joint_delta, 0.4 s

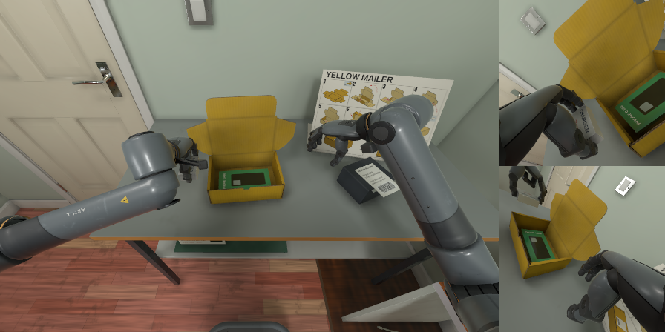R joints 18 41 -4 123 58 -84 -2, 554 -216 151, 7 7 -100, 77 63 10, 60, tips 17 9 124, 27 85 125, 6 85 125, -16 85 121. L joints 28 65 -42 138 23 -82 72, 523 170 134, 16 2 -99, -99 -5 -16, 66, tips 17 -5 124, 27 -88 125, 6 -88 125, -13 -42 57. Torso joints 619. Base. Head 0 47. Camera 131 0 554, 68 0 -73, 0 -100 0

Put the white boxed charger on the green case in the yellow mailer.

R500500501501501499501501t500500500i500500500m500500500 L651306366397441376556485t501488500i500505500m500507500r500501500 B500500500
